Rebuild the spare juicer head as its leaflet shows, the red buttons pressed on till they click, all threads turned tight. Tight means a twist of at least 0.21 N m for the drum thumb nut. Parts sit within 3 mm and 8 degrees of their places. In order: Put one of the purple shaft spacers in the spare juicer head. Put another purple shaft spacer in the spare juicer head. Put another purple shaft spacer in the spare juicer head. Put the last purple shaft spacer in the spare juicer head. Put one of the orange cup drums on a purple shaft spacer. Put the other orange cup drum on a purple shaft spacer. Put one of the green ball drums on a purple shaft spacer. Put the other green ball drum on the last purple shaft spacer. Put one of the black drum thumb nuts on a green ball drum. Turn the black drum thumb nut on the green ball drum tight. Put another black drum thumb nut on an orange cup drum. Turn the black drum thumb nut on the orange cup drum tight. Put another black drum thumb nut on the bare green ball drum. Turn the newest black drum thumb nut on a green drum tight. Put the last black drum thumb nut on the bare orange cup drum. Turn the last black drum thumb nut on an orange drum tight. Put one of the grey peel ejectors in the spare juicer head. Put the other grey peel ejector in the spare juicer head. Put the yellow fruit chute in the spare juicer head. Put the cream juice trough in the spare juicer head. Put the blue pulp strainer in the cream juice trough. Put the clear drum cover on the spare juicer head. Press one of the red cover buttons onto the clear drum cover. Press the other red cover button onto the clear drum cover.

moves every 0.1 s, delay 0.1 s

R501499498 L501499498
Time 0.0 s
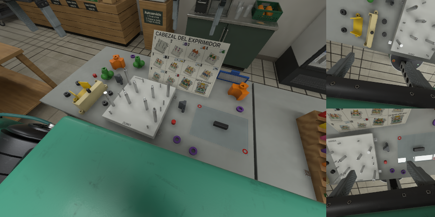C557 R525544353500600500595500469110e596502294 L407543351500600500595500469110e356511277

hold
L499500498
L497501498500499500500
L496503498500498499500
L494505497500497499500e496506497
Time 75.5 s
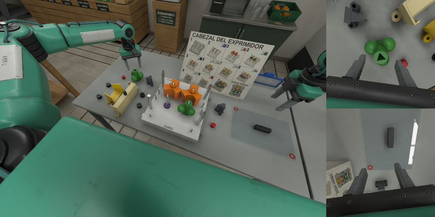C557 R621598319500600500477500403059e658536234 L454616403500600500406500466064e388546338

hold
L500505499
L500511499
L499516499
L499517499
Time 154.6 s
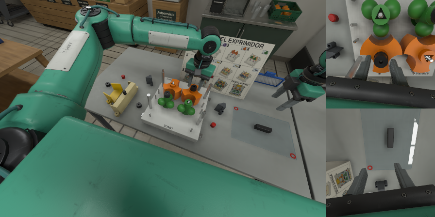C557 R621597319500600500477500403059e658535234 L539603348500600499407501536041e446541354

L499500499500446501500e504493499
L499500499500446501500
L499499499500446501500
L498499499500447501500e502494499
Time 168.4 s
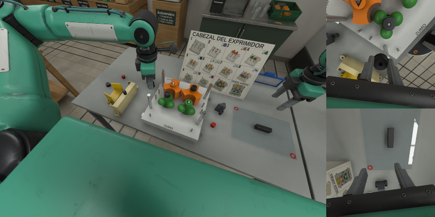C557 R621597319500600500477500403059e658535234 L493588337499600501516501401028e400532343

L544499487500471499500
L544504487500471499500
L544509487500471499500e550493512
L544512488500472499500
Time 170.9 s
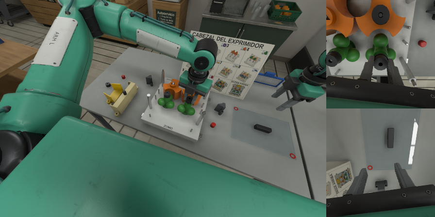C557 R621598319500600500477500403059e658535234 L531603327500600501585501447028e443531352

hold
hold
hold
L499501499500522500500
L499501499500543500500
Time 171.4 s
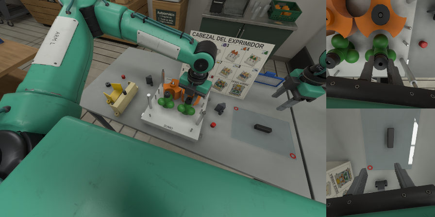C557 R621597319500600500477500403059e658535234 L531604328500600501582501443028e443532352

L499501499500551500500e500508502
L499501499500552500500
L499501499500552500500
L499501499500552500500e501508501
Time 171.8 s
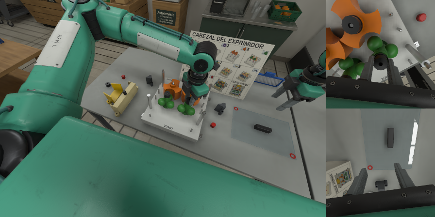C557 R621598319500600500477500403059e658535234 L531604328500600501521501402028e443535353

L499501499500552500500
L499501499500552500500
L499501499500551500500e500506501
L499501499500551500500
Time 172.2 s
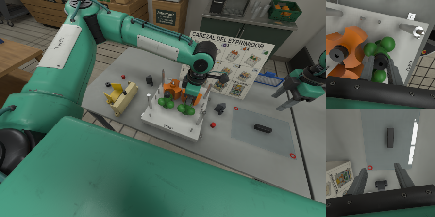C557 R621598319500600500477500403059e658535234 L531604328500600501447501415028e443537353

L499501499500552501500
L499501499500553500500e500507501
L499500499500552500500
L499500499500552500500
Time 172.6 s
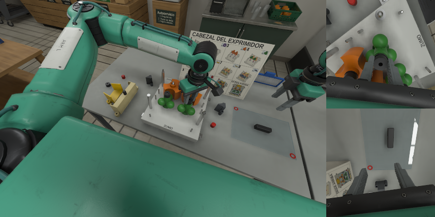C557 R621598319500600500477500403059e658535234 L531604328500600501403500477027e443539354

L499500499499553500500e499506501
L499500499500552500500
L499500499500551501500
L499500499500551501500e500505501
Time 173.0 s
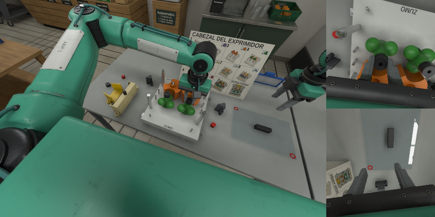C557 R621598319500600500477500403059e658535234 L531604328500600501415499552027e442542354

L499500499500551501500
L499500499500551501500
L499500499500551501500e500504501
L499500499500548501500
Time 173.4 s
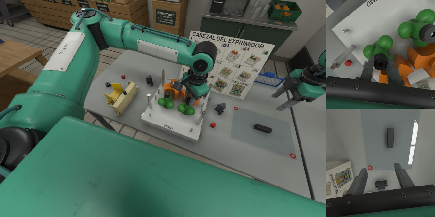C557 R621598319500600500477500403059e658535234 L531604327500600501475499597027e442544354

L499500499500531501500
hold
hold
L499500499500500500500
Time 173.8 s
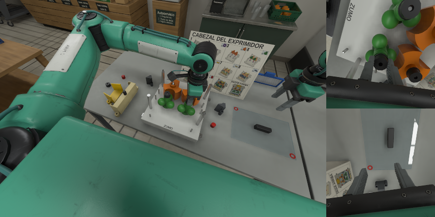C557 R621598319500600500477500403059e658535234 L531604328500600501512499599027e442544354

hold
L499500499500499500514
L499500499500497500500
L499500499500491500500
L498499499500474500500e502496499
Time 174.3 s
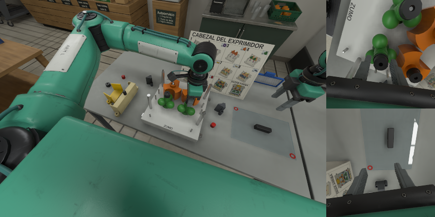C557 R621598319500600500477500403059e658535234 L531605327500600501508499600041e442545354

L498499500500456500500
L499499500501447500500
L499499500501445500500e500496500
L499499499500446500500
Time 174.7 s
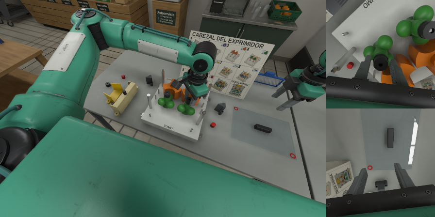C557 R621598319500600500477500403059e658535234 L531604327499600501446499584041e442542354

L499499499500446500500e499495500
L499499499501447500500
L499499499501446500500
L498500499500446500500e501495499
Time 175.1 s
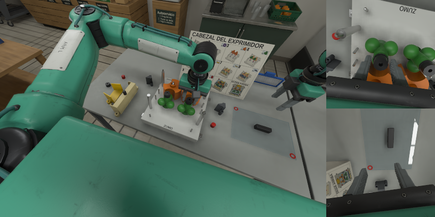C557 R621598319500600500477500403059e658535234 L531604327499600501402499519041e443541354

L498499500500445499500
L499498500500446499500
L499499499500446500500
L499500499500446500500e502494499
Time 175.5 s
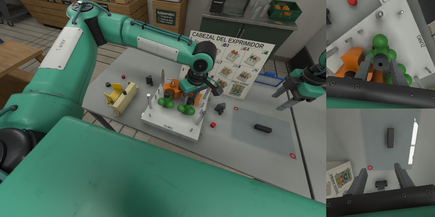C557 R621597319500600500477500403059e658535234 L531604328500600501419500441041e443539354

L499500499500446500500
L498499499500447500500
L498499500500446500500e501494499
L499499500500446500500
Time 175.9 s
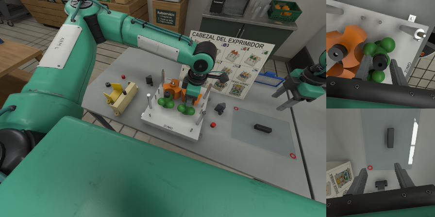C557 R621597319500600500477500403059e658535234 L531604327500600501487501401041e443535353

L499499499500446500500
L499499499500446500500e501495499
L499499499501446500500
L499499500501446500500e503492498
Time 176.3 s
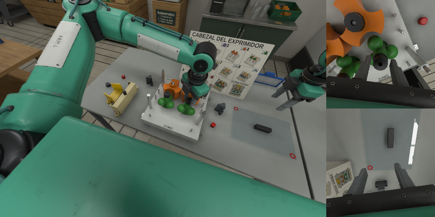C557 R621598319500600500477500403059e658535234 L531604327499600501564501423041e443533353

L498500499500446500500
L499499499500446499500e501492498
L499499499500446499500
L499499499500447500500
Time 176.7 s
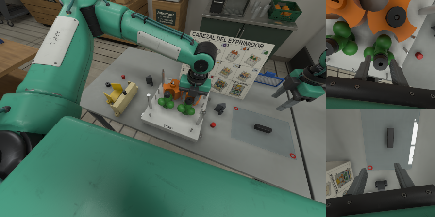C557 R621598319500600500477500403059e658535234 L531604327500600501600500494041e444529352

L498499500500447500500e501492498
L498499500501446500500
L499499499501449500500
L499499499500468500500
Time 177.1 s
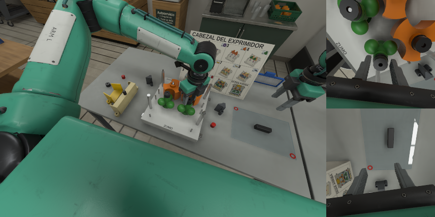C557 R621598319500600500477500403059e658535234 L531604327499600501573500568041e445525351

hold
hold
hold
L499500499500503499460
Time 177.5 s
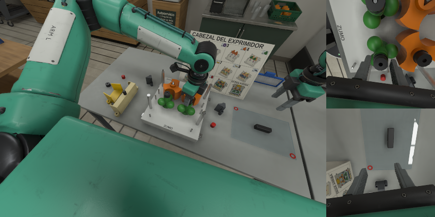C557 R621598319500600500477500403059e658535234 L531604328499600501560500580041e445525351

L499500499500509499500
L499499499500526500500e500503501
L499499499500544500500
L499499499500553500500
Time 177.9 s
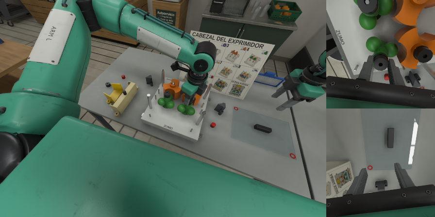C557 R621598319500600500477500403059e658535234 L531604328499600501579500561032e444527351

L499499499500555500500e500508502
L499499499500554500500
L499499499500554500500
L499499499499554500500
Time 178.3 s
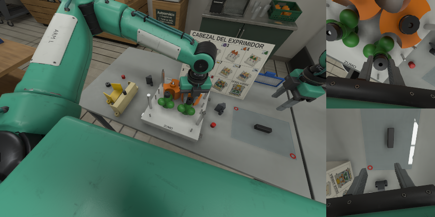C557 R621598319500600500477500403059e658535234 L531604328500600501599501484032e443531352

L499499499499554500500e499508502
L499499499500554500500
L499499499500554500500
L499499499500555500500e501507501
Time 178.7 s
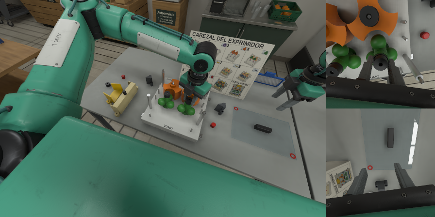C557 R621598319500600500477500403059e658535234 L531604328500600501556501417032e443534353

L499499499500554500500
L499499499500554500500
L499499499500554500500e500506501
L499499499500555500500
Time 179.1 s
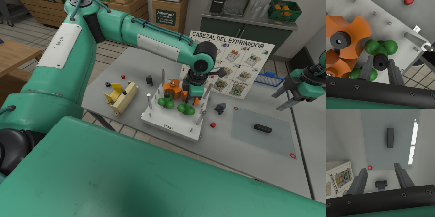C557 R621597319500600500477500403059e658535234 L531604327500600501478501403032e443537353

L499499499500555500500
L499499499499554500500e500506501
L499499499499554500500
L499499499500554500500
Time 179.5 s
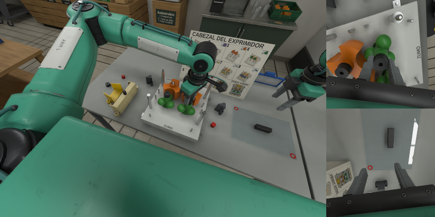C557 R621598319500600500477500403059e658535234 L531604327500600501413500450029e443539354

L499499499500554500500e499506501
L499499499500554500500
L499499499500554500500e502504500
L499499499500554501500
